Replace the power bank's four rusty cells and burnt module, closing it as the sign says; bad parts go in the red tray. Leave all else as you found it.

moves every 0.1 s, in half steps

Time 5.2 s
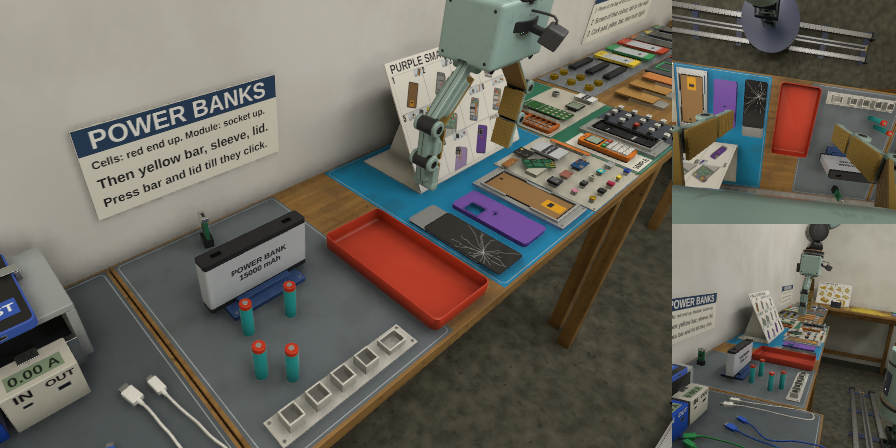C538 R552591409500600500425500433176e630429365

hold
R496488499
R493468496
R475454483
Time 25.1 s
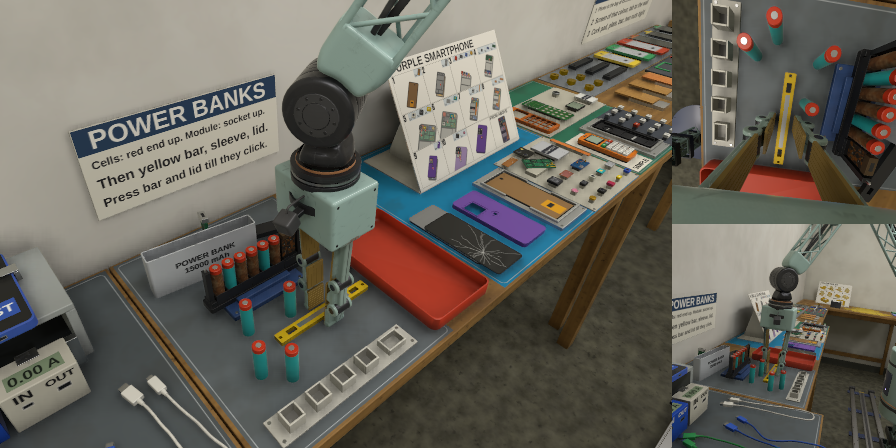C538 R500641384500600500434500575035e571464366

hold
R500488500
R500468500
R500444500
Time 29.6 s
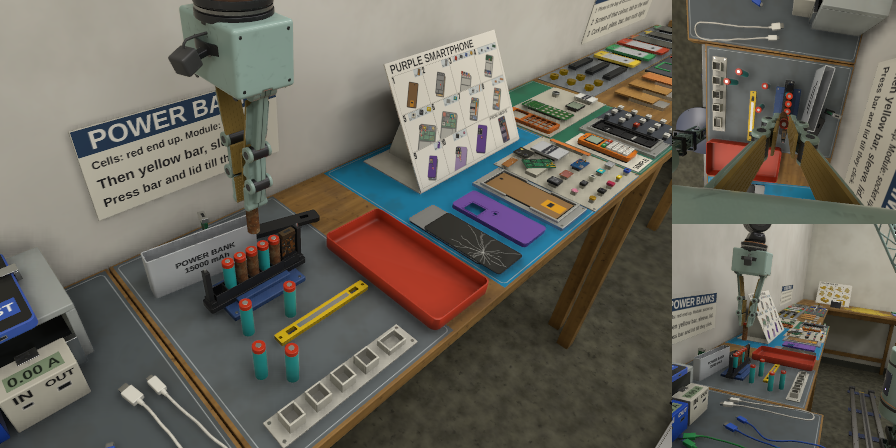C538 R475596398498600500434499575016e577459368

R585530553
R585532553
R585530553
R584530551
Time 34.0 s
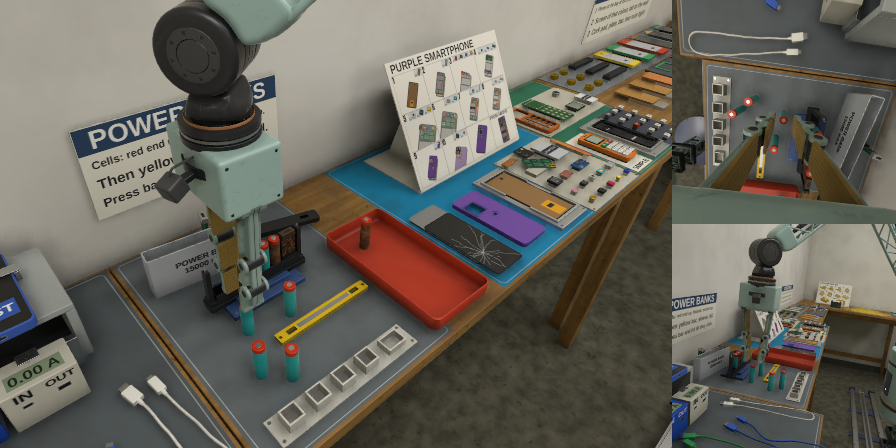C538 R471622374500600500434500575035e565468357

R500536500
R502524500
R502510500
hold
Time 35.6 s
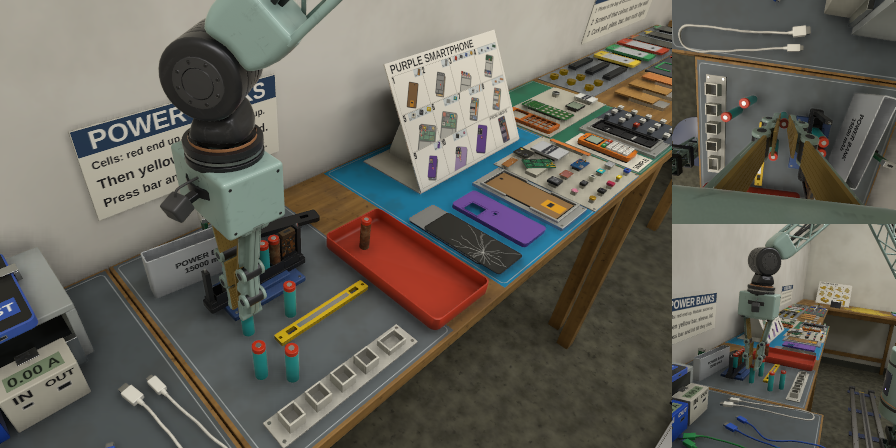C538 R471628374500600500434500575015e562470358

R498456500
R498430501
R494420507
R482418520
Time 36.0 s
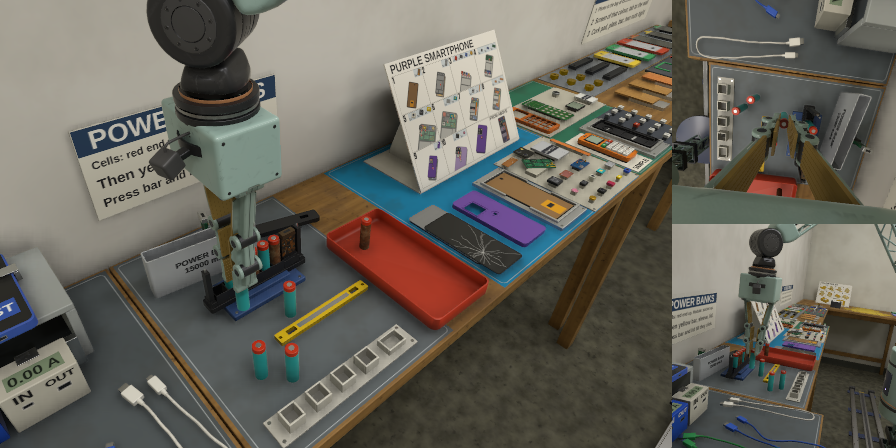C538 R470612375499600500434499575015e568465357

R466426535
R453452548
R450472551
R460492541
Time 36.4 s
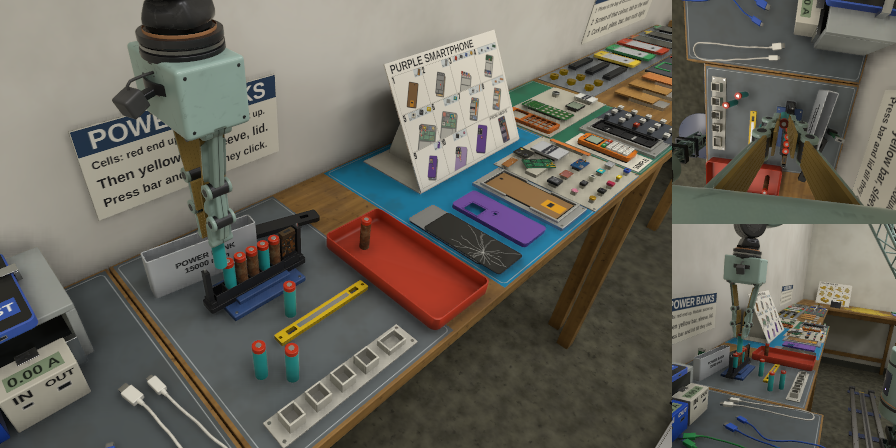C538 R460602385501600499434501575015e566468362

R475502527
R489506512
hold
R500500498
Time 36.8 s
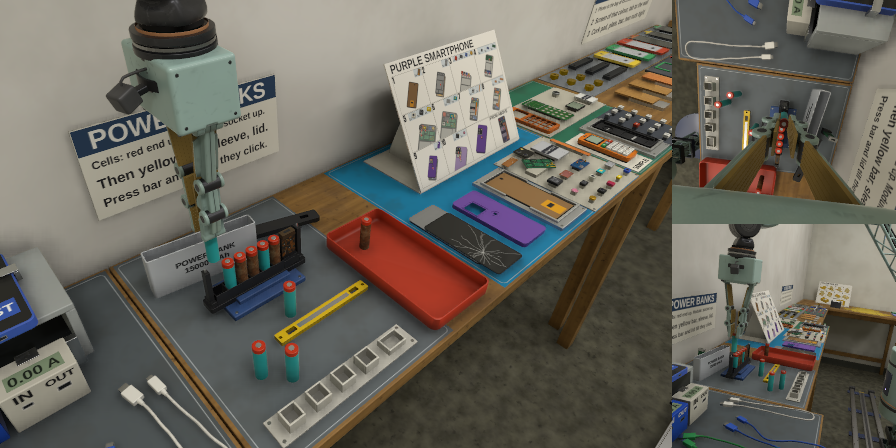C538 R458603387500600500434500575015e564470364

hold
R500504500
R500522500
R498542500
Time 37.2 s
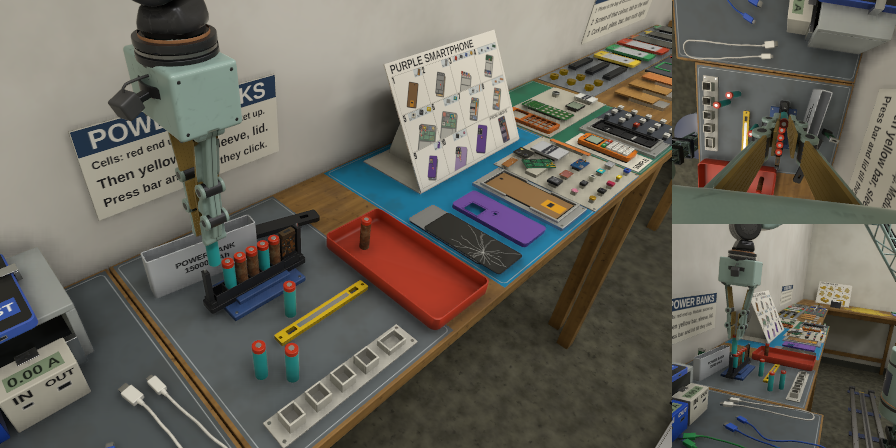C538 R458606387500600500434500575015e563471363

R498562500
R500568500
R500562500500500502500
R500544500
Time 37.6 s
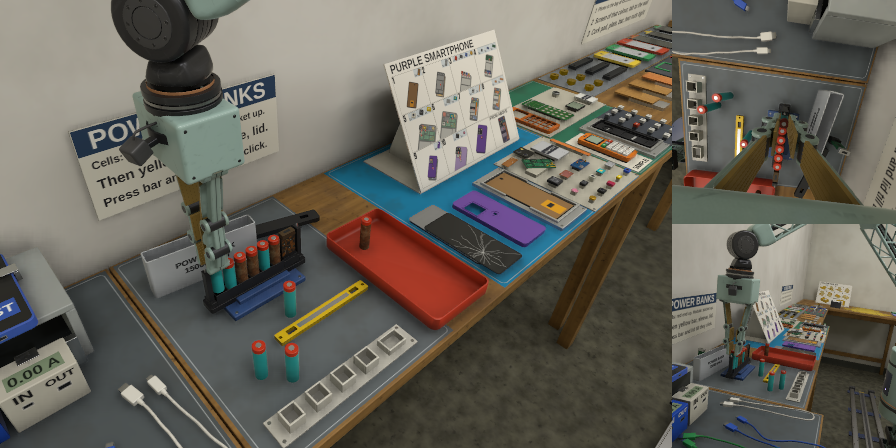C538 R458619387500600500434500575015e559476365

R500530500
R500524500
R500514500
hold
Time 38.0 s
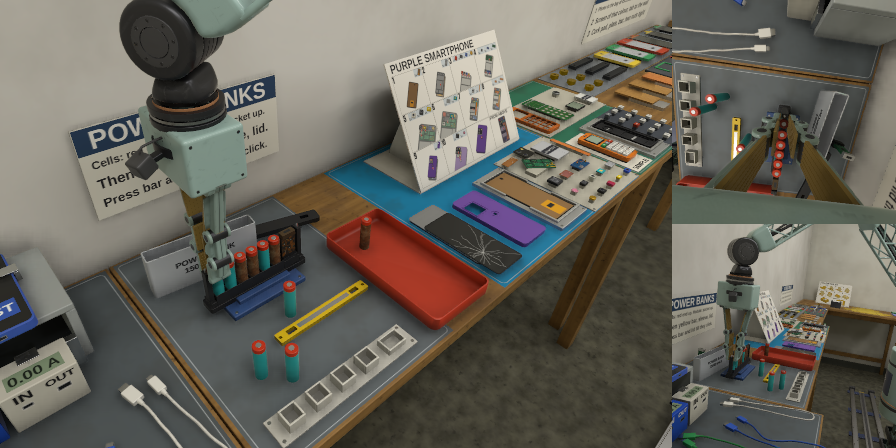C538 R458623387500600500434500575015e557478365

hold
R500504500500500500520
hold
hold
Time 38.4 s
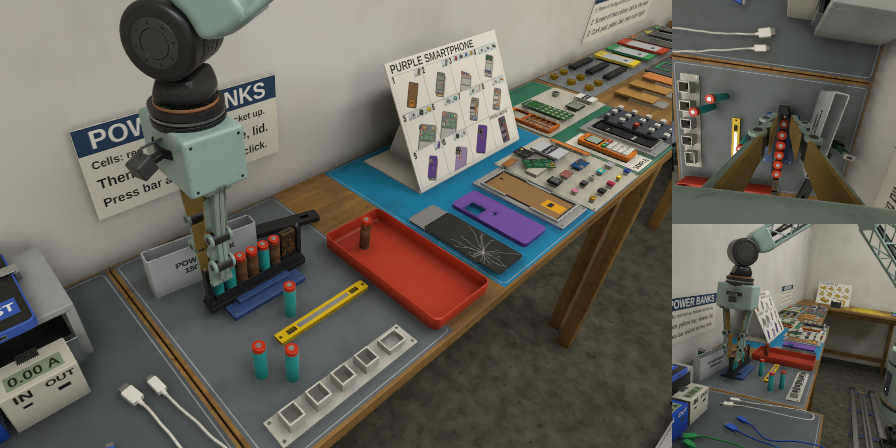C538 R458624387500600500434500575031e557478365

hold
R503498503
R514498512
R527498523
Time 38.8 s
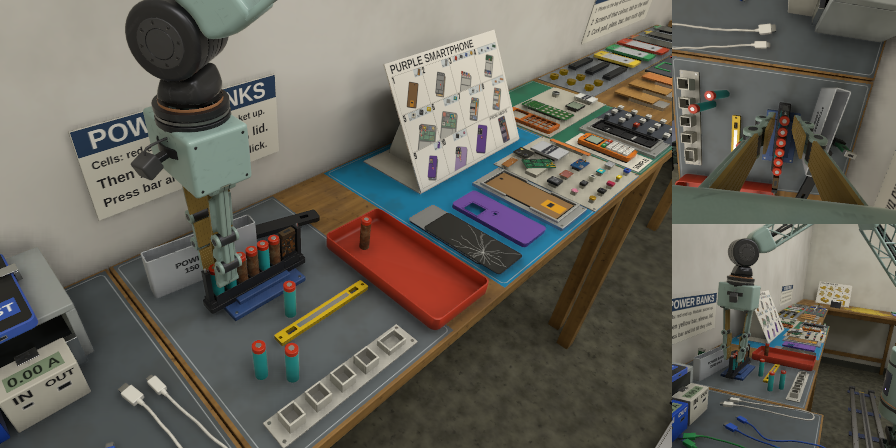C538 R460624389500600500434500575035e558477366

R539496535
R544498538
R534498529
R518496517
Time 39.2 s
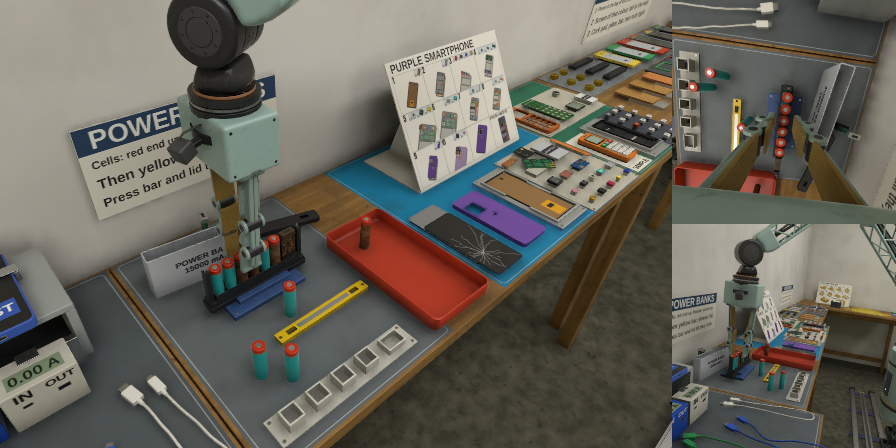C538 R468623396499600500434500575035e563473370

R509500506
hold
R500500500500500498465
hold
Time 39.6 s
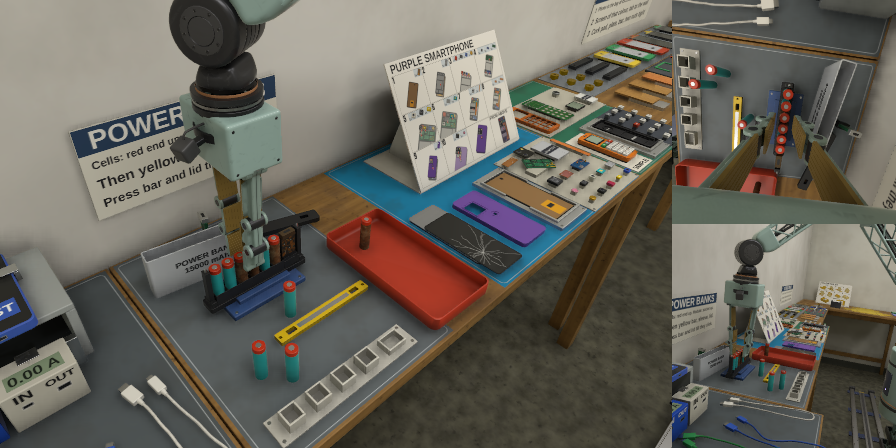C538 R469623396500600500434500575031e563472370

hold
hold
hold
hold
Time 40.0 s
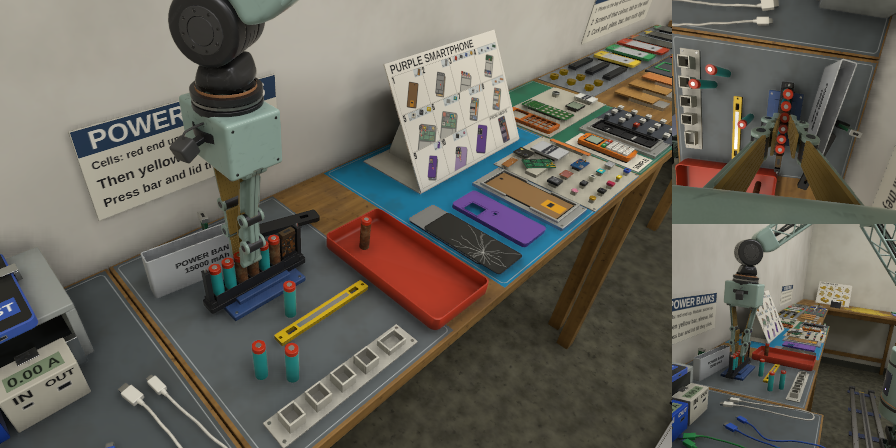C538 R469623396500600500434500575017e563472370

hold
hold
hold
hold
R500488500
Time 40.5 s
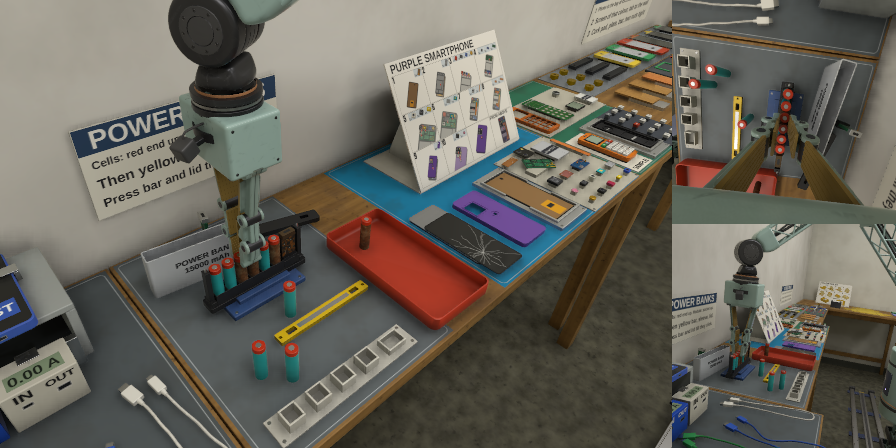C538 R469623396500600500434500575016e563473370

R500472500
R500448500
R500428500
R502400500
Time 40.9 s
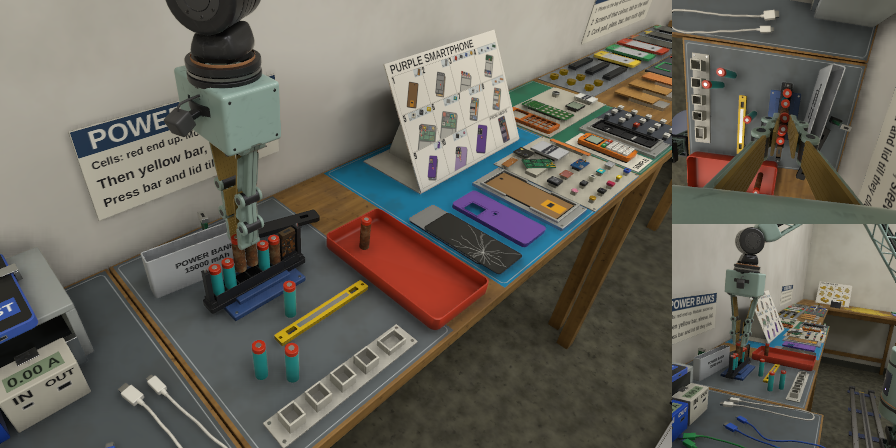C538 R469611396499600500434500575016e567469369

R506400501
R523432506
R542464513
R567490519
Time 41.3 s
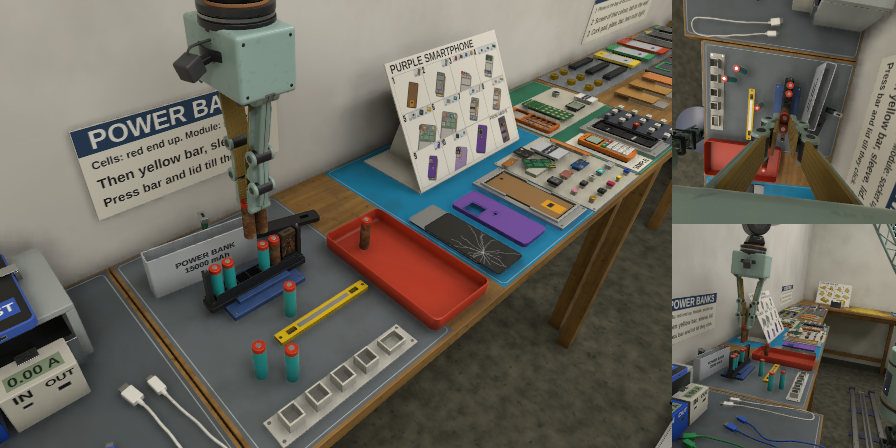C538 R475598398499600500434499575016e575460368

R585508524
R592528528
R592536528
R592540526
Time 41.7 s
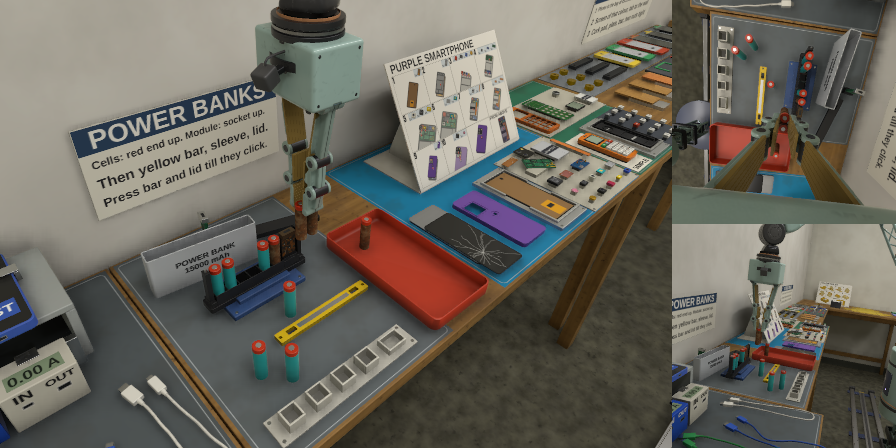C538 R495604404498600500434499575016e587452371

R592540526
R590540527
R590540527
R586544526
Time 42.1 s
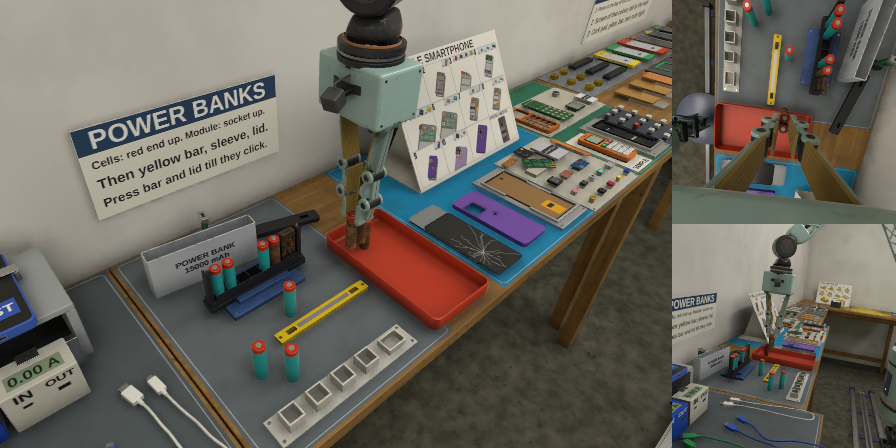C538 R515613410498600499434499575016e594448375

R581552523
R561554518
R539552510
R517540504
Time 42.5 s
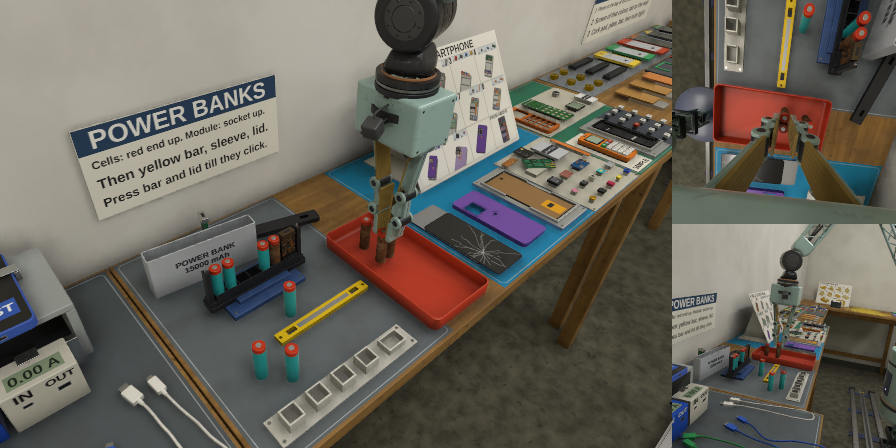C538 R527625414499600499434500575016e596449380

R504526501
R498510500
hold
R500502500
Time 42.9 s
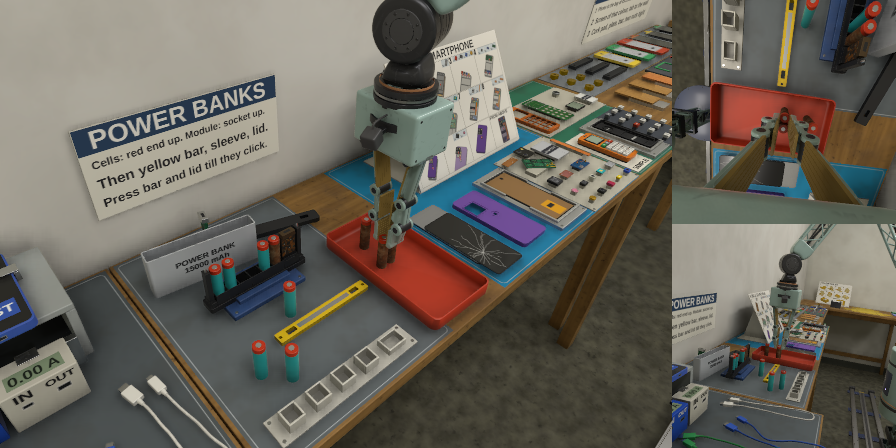C538 R527627414500600500434500575016e593450381

hold
R500502500500500500519
hold
hold
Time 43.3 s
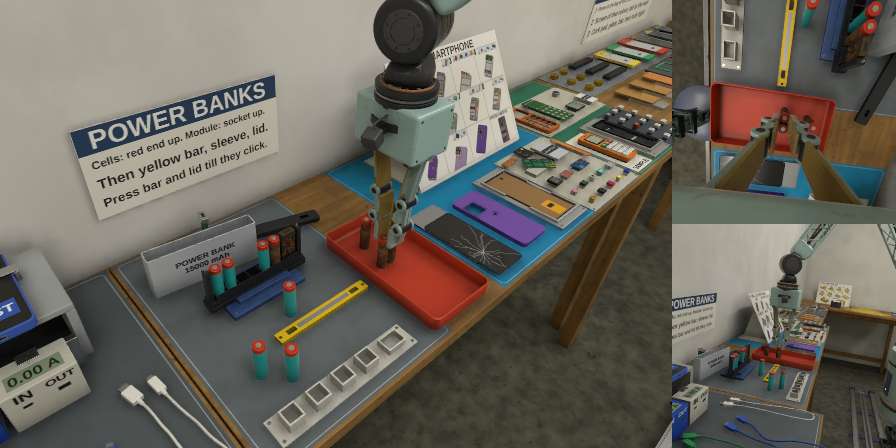C538 R527627414500600500434500575023e593450381

hold
hold
hold
R498496500
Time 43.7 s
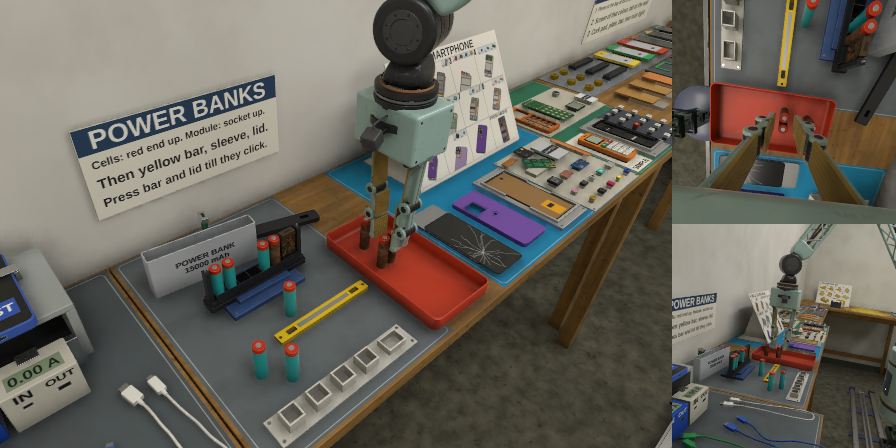C538 R527627414500600500434500575036e593450381

R493480494
R483462487
R459456469
R432466452
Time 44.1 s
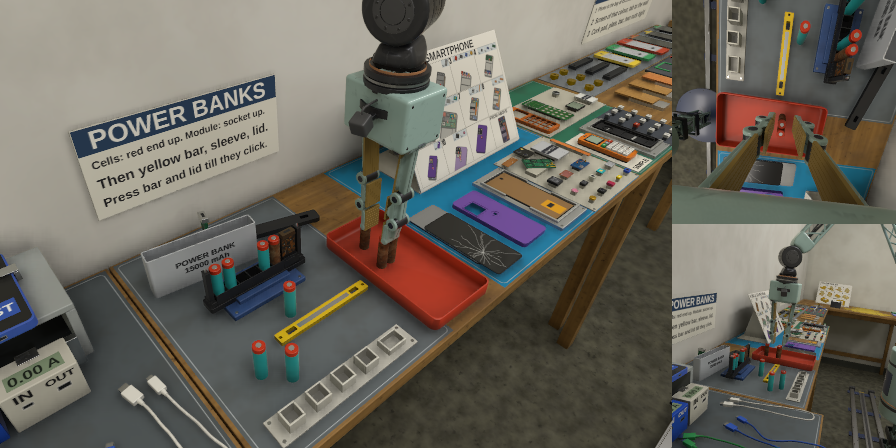C538 R521619409499600500434500575036e595448377

R417480439
R411490436
R409498435
R411500436
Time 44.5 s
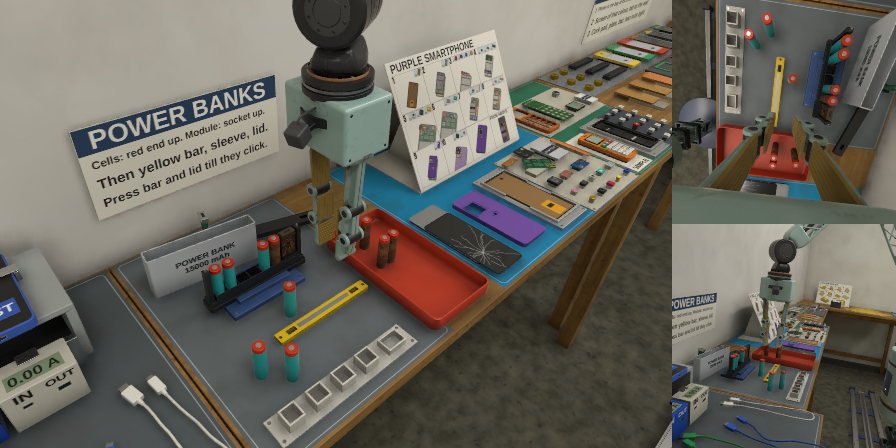C538 R501617395501600501434500575036e585452369

R417506439
R425514446
R448522462
R471524478
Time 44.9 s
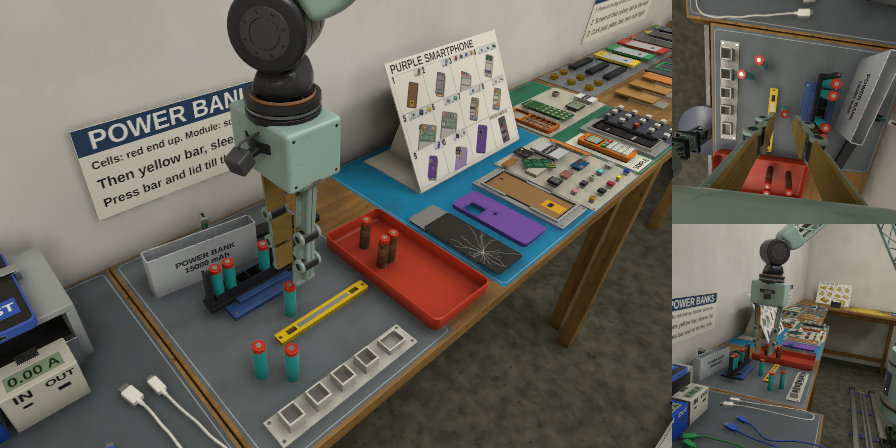C538 R488620385502600501434501575036e575459363

R488516491
hold
hold
hold
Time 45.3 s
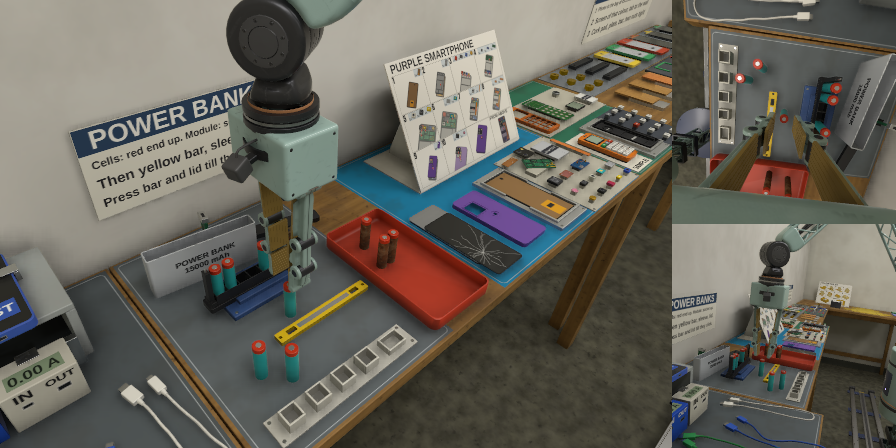C538 R487621384500600500434500575036e574460363

R500518500
R500532500
R500534502
R502522500
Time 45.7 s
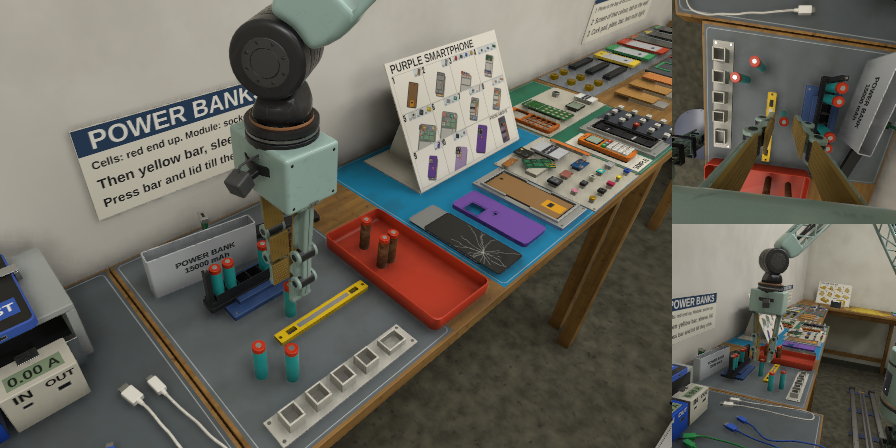C538 R487627384500600500434500575036e572463364

R500510500
R500504500
hold
R500500500500500500464
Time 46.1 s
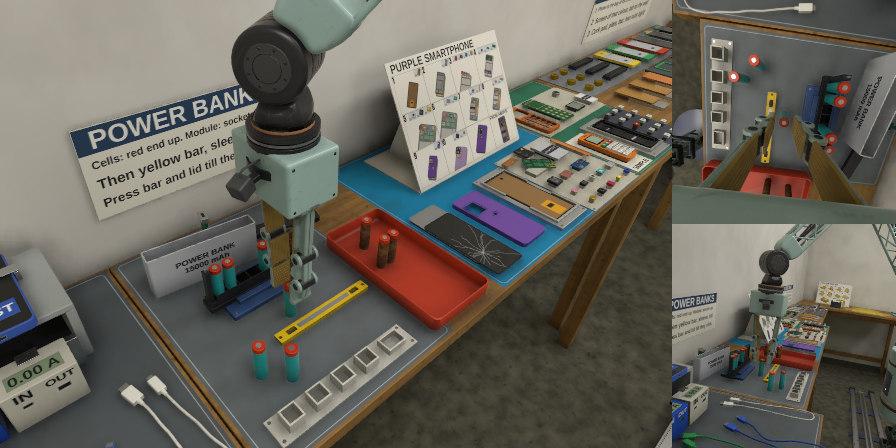C538 R487628384500600500434500575036e571463364

hold
hold
hold
hold
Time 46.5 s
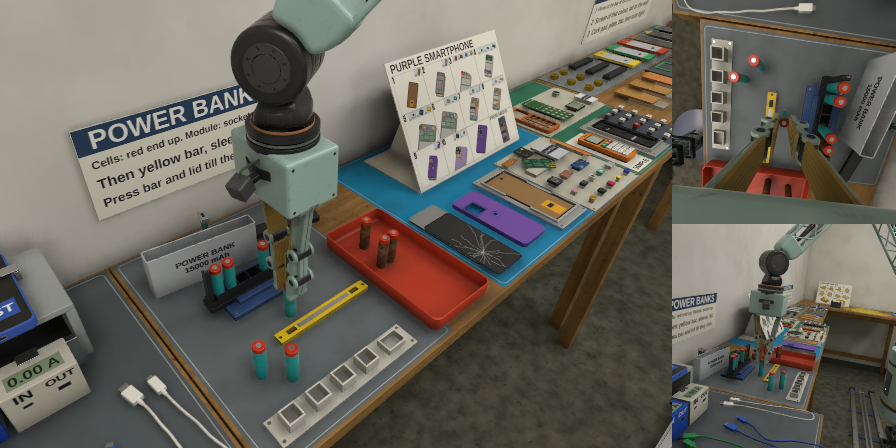C538 R487628384500600500434500575017e571463364

hold
hold
hold
hold
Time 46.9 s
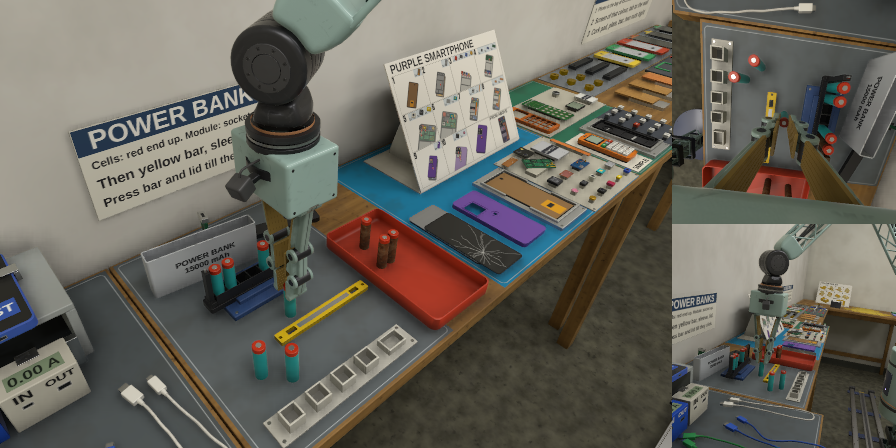C538 R487628384500600500434500575015e571463364

hold
R498482500
R495460503
R481442510
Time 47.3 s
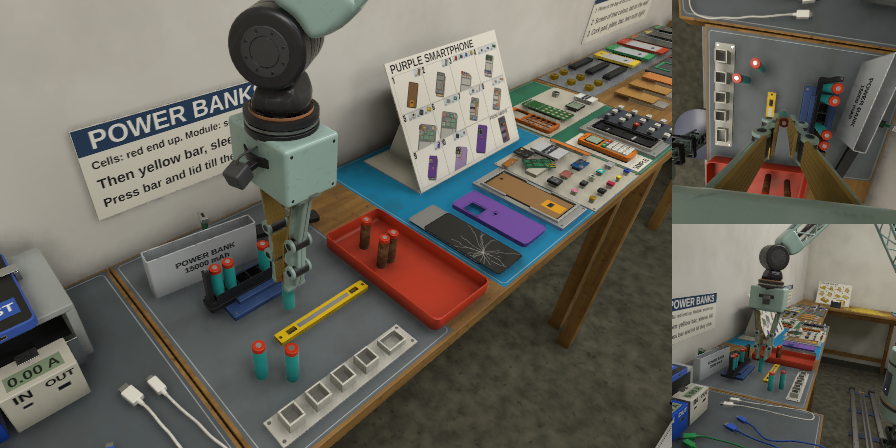C538 R486622384499600500434500575015e573461363

R464436520
R449436528
R440440532
R438452532
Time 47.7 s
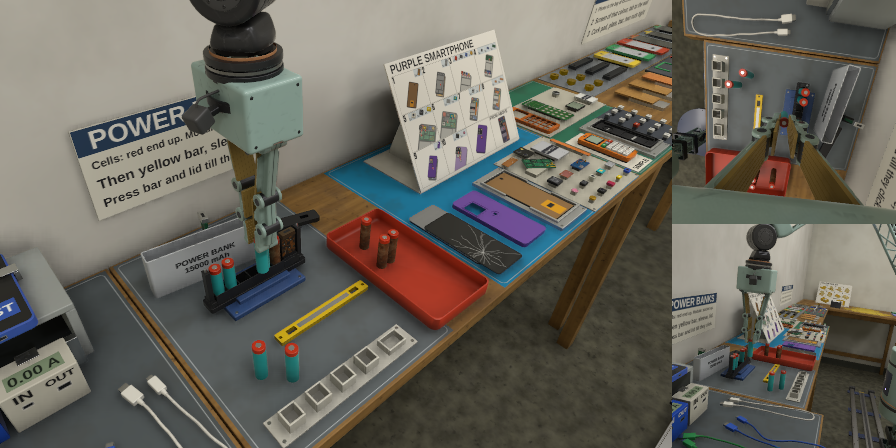C538 R475608391501600499434501575015e573462365

R445462529
R459478523
R474492514
R488502507
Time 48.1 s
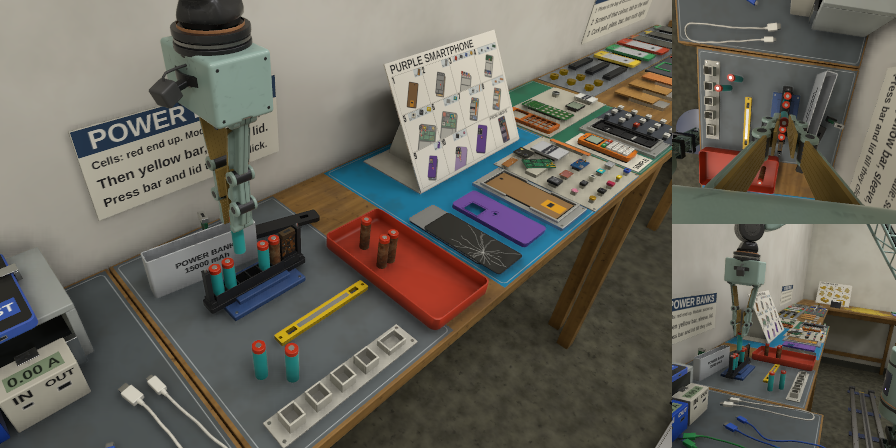C538 R467604395501600499434501575015e568466367

R498500501
hold
hold
R500520500
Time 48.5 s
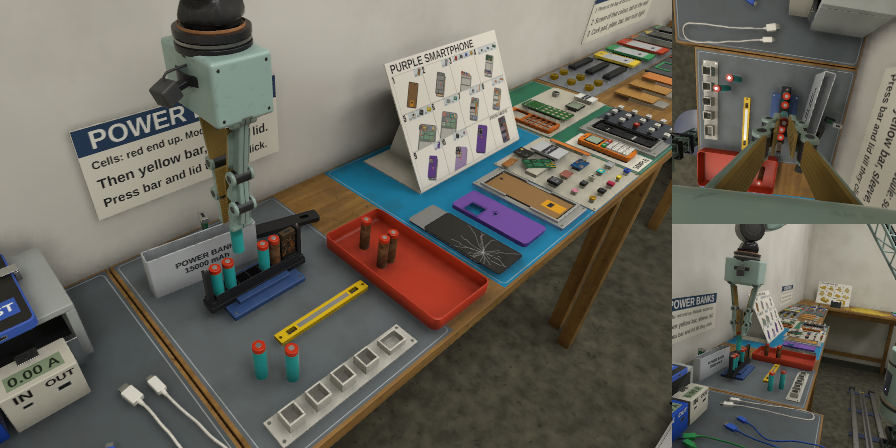C538 R467604395500600500434500575015e569466367

R500542500
R498560500
R500562500
R500554500
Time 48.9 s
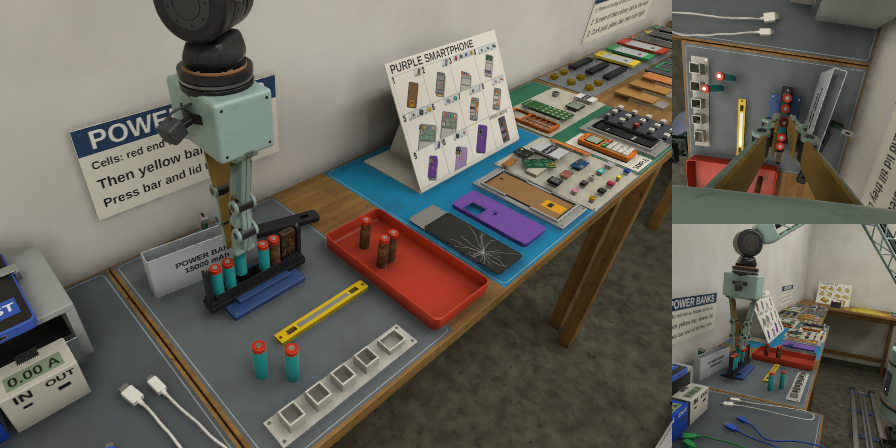C538 R467617395501600500434501575015e564471368

R500540500
R500530500
R500524500
R500512500
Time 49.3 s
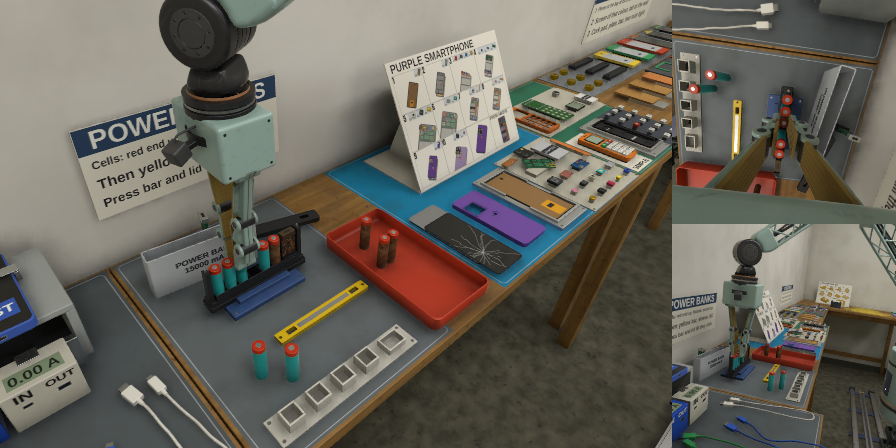C538 R467623395500600500434500575015e562474369

hold
hold
R500504500500500500520
hold
hold
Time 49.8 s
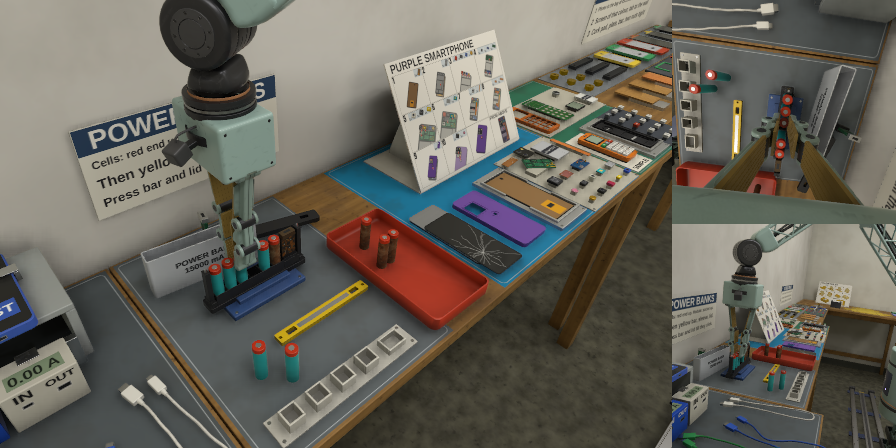C538 R467623395500600500434500575020e562474369

hold
hold
hold
R500490500
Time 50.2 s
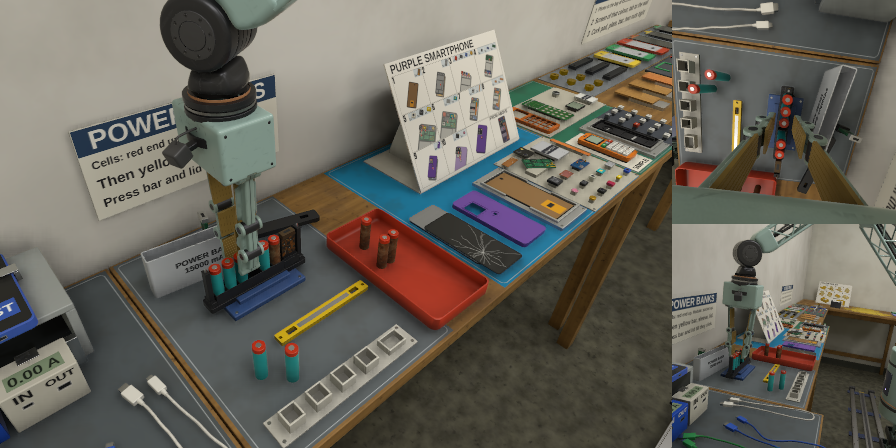C538 R467624395500600500434500575035e562474369

R500470500
R501450496
R505438489
R507446471500502500500
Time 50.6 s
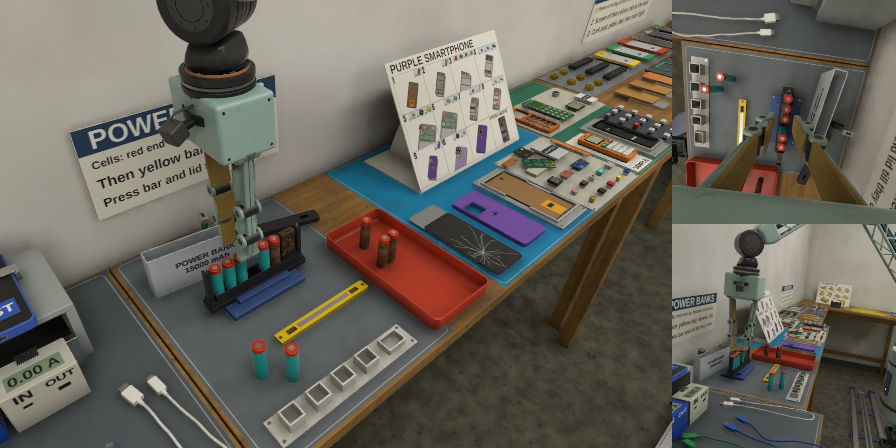C538 R467614394500600500434500575035e566469368

R516462446500508500500
R521490425500514498500
R524510415500518498500
R523524411498520500500
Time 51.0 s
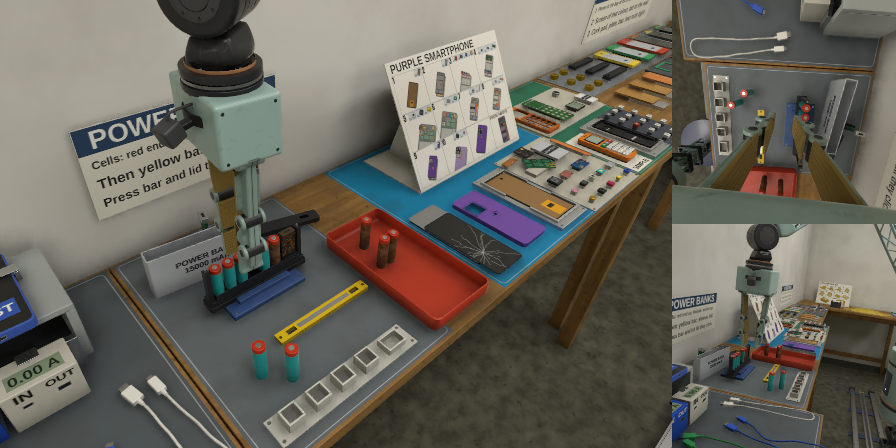C538 R471611379499600501442499581035e570463359

R525530411498522500500
R526530416498520500500
R522534423499514498500
R517530442499508498500
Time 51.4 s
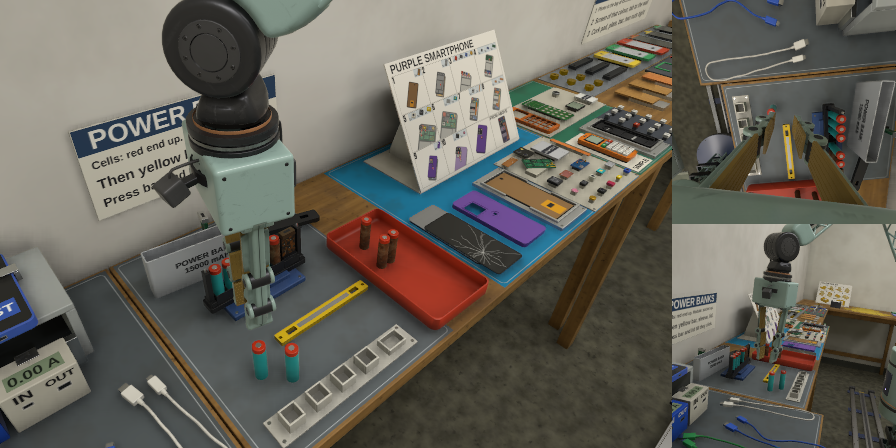C538 R477617360499600501454499589035e571461349

R509526463498504500500
R504518483
hold
hold
